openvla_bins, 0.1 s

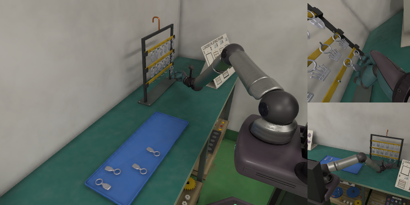R 113 -189 1455, -92 -8 39, 38 -47 79, 8, tips 17 31 107, 18 63 107, 7 45 63, -10 43 57, -22 42 51. Base. Camera 1496, -1 -84 -54

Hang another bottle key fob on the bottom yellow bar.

126 130 131 128 128 128 0 128 128 128 128 128 128 128 128 128 128 128 128 128 128 128 128 128 128
